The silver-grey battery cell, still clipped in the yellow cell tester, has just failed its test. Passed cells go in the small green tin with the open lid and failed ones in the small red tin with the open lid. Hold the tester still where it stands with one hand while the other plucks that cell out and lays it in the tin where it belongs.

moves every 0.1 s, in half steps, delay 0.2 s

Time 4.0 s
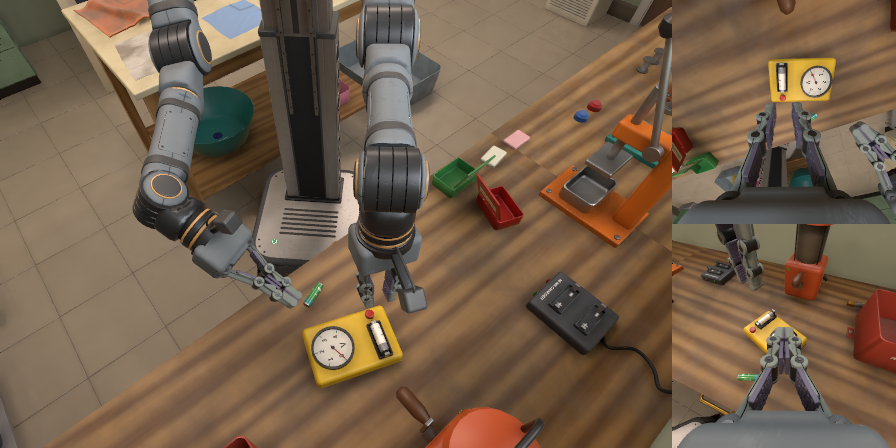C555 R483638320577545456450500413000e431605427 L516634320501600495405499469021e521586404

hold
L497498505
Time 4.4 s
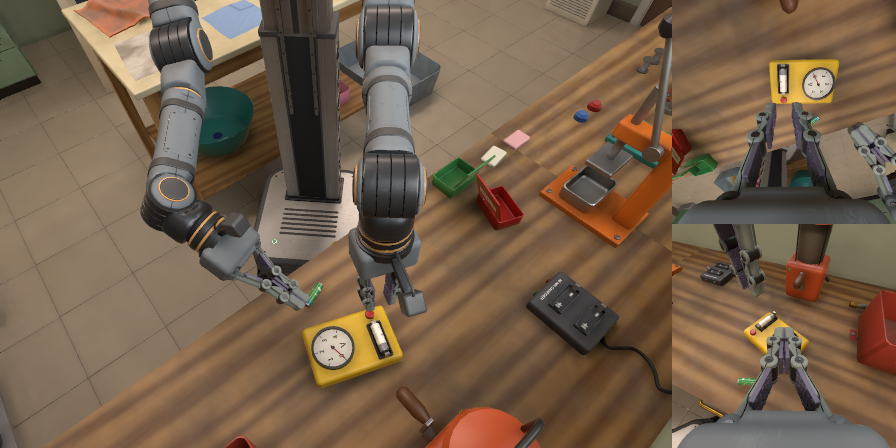C555 R485639320577545456450500413000e432604427 L516636319502600494405500469021e521587404

hold
R498496507 L498496507
R496494508 L499494509
hold
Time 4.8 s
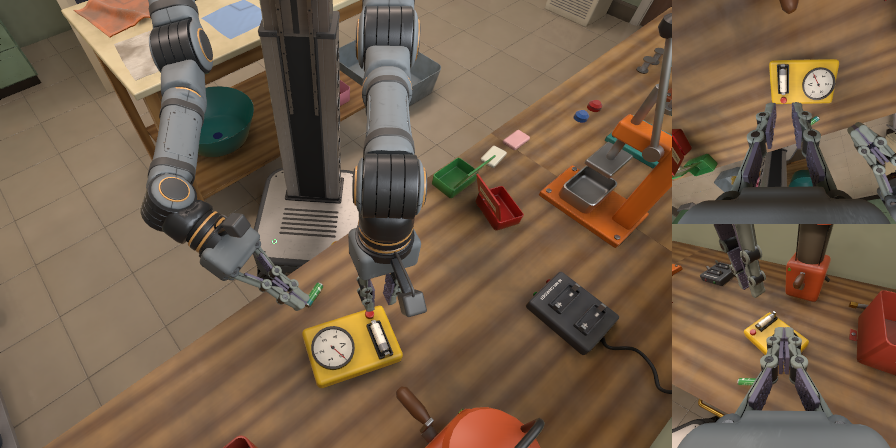C555 R485639320577545456450500413000e432604427 L516636319502600494405500469021e521587404

hold
hold
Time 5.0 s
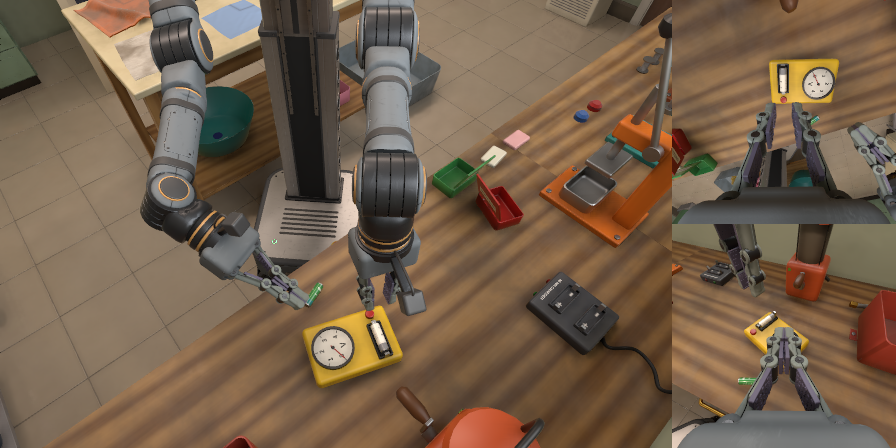C555 R485638320577545456450500413000e432604427 L516636320502600494405500469021e521587405

hold
R499500504 L499500504
R499510504e498506494 L499510504e499502496
R499526504e498522494 L499526504e499520496
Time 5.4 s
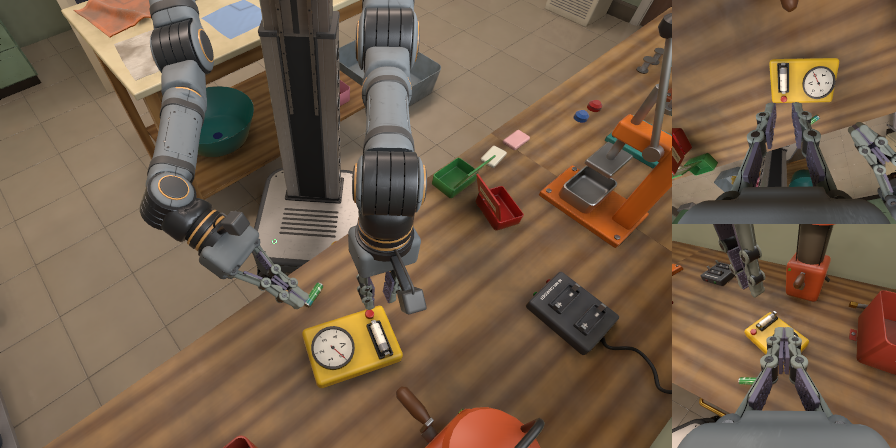C555 R485638320577545456450500413000e432604427 L516635320502600494405500469021e521587405

R499546504e497538492 L499546504e499536496
R499560503e495544491 L499560504e499544496
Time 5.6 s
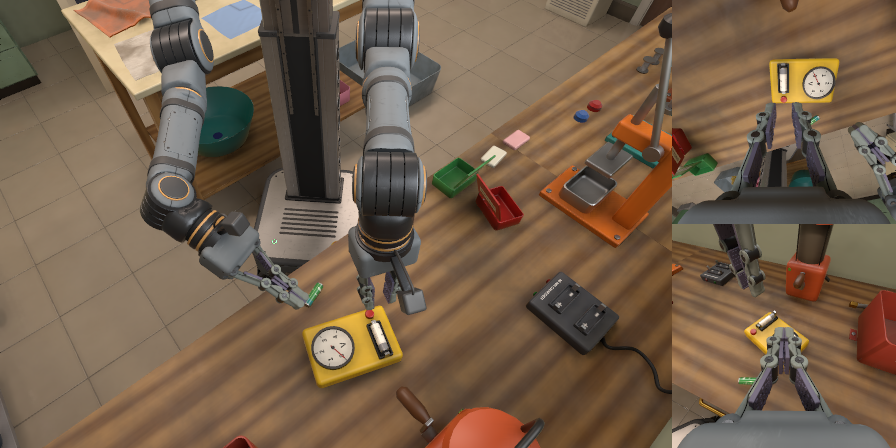C555 R485639320577545456450500413000e432605427 L516636320502600494405500469021e521588405

R499562503e495546491 L499562504e499546496
R497556503e496546493 L497556505e499546496
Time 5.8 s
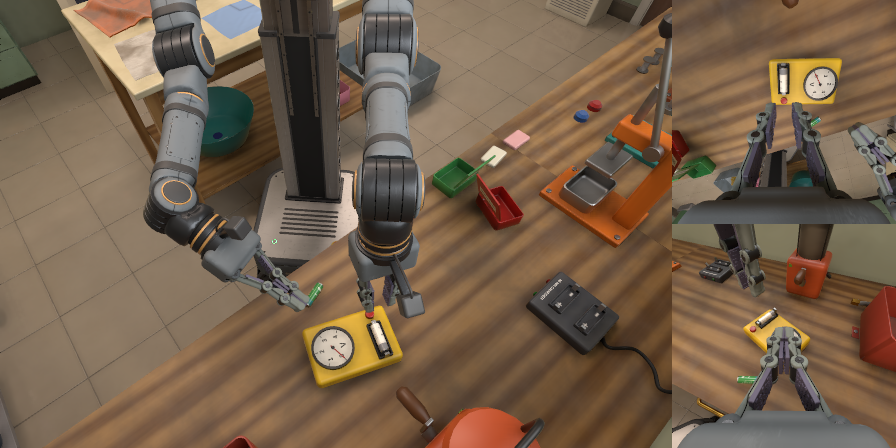C555 R485642321577545456450500413000e432608427 L516639320502600494405500469021e521591405

R497548505e498546494 L497548505e499544496
R497544505e498546494 L497544505e499542496
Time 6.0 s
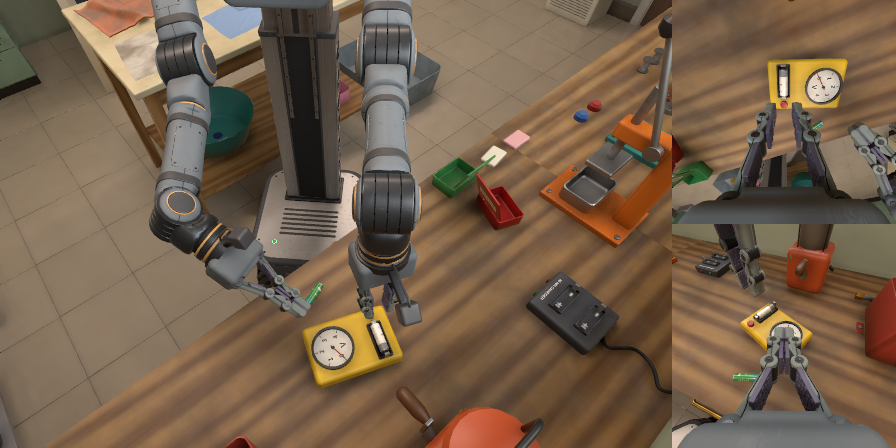C555 R485648320577545456450500413000e432612427 L516645320502600494405500469021e521596405

R499538504e499546496 L499540504e499540496
R499528504e501540496 L499528504e498532494
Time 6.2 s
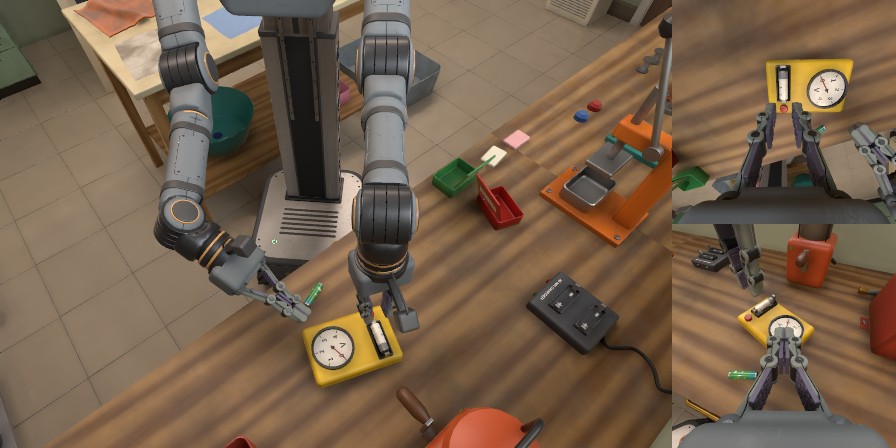C555 R485653320577545456450500413000e431616427 L516650320502600494405500469021e521600405

hold
hold
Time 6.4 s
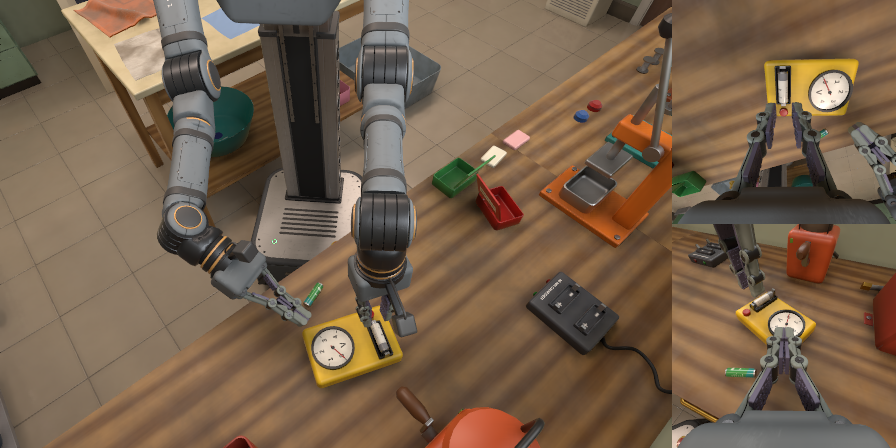C555 R484656321577545456450500413000e431621427 L516654320502600494405500469021e521604405

hold
hold
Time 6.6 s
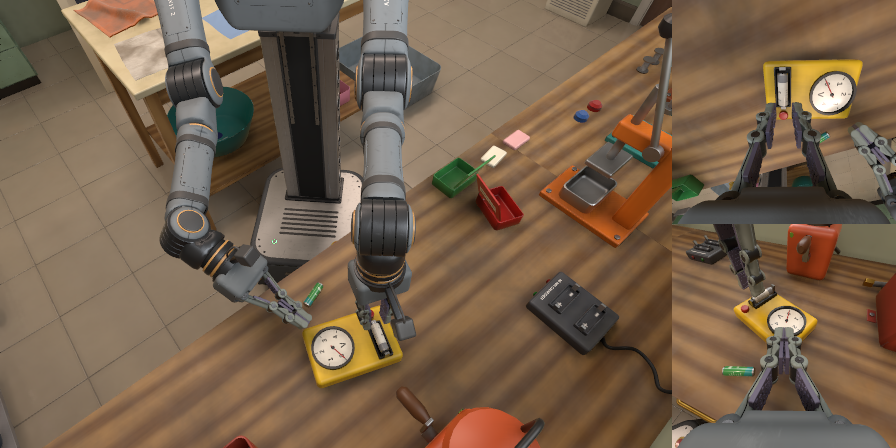C555 R485658320577545456450500413000e432624427 L516655320502600494405500469021e521607405

hold
hold
